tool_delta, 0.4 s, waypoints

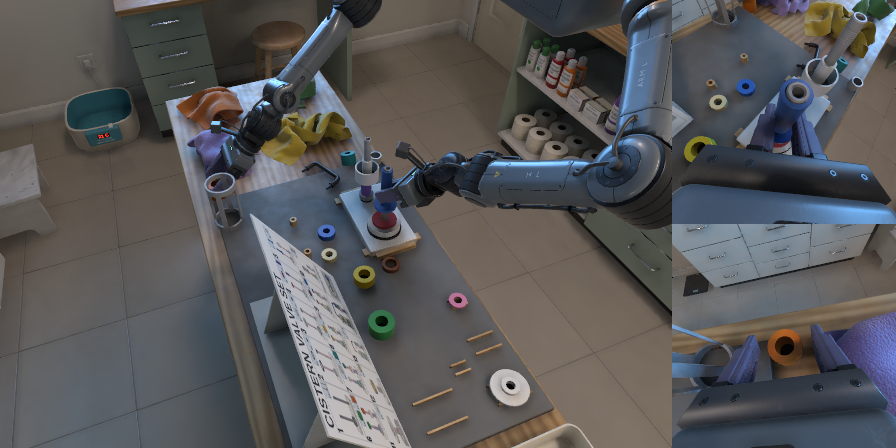R -338 866 970, -68 68 -25, -35 0 94, 69. L 94 770 815, -58 66 48, 64 0 77, 25. Base. Camera 1697, -2 73 68, 100 2 0

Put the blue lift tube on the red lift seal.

R500500500 L468499528500500500491 B500500500
